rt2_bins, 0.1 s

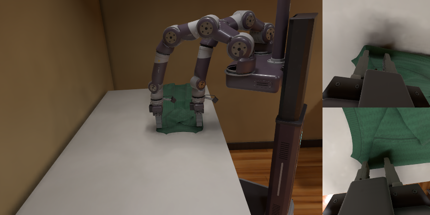R 275 168 36, 0 0 -100, 49 -87 0, 38. L 464 274 34, 0 0 -100, 50 -86 0, 35. Base. Camera -253 1242 657, 53 -74 -40, -83 -55 -8

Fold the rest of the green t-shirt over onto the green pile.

0 128 128 124 128 128 128 153 129 127 124 128 128 128 159 128 128 128
